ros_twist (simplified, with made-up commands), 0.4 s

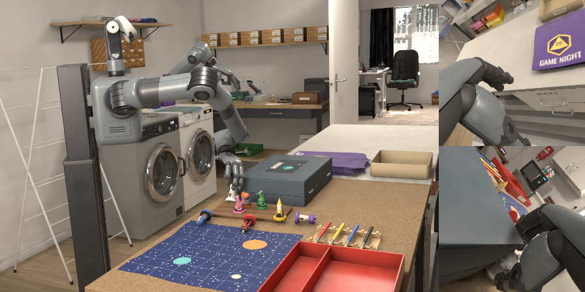R 442 -307 58, -16 -39 -91, 19 -92 35, 45, tips 17 16 123, 26 77 125, 6 77 124, -13 41 67. L 518 313 346, 1 1 -100, -100 -1 -1, 96, tips 17 13 122, 29 -106 123, 6 -107 125, -13 -40 67. Base. Camera 192 -1983 546, 12 97 -19, 99 -13 -5

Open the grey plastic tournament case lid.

right_twist: {linear: {x: -0.009, y: -0.014, z: -0.043}, angular: {x: 0.00, y: 0.00, z: 0.00}}
right_gripper: {position: 0.038}
right_thumb: {thumb_x: 0.000, thumb_y: 0.011, thumb_z: 0.000}
right_index: {index_x: 0.000, index_y: -0.009, index_z: 0.000}
right_middle: {middle_x: 0.000, middle_y: -0.010, middle_z: 0.000}
right_ring: {ring_x: 0.000, ring_y: 0.000, ring_z: 0.000}
left_twist: {linear: {x: 0.000, y: 0.000, z: 0.000}, angular: {x: 0.00, y: 0.00, z: 0.00}}
left_gripper: {position: 0.096}
left_thumb: {thumb_x: 0.000, thumb_y: 0.000, thumb_z: 0.000}
left_index: {index_x: 0.000, index_y: 0.000, index_z: 0.000}
left_middle: {middle_x: 0.000, middle_y: 0.000, middle_z: 0.000}
left_ring: {ring_x: 0.000, ring_y: 0.000, ring_z: 0.000}
cmd_vel: {linear: {x: 0.000, y: 0.000}, angular: {z: 0.000}}
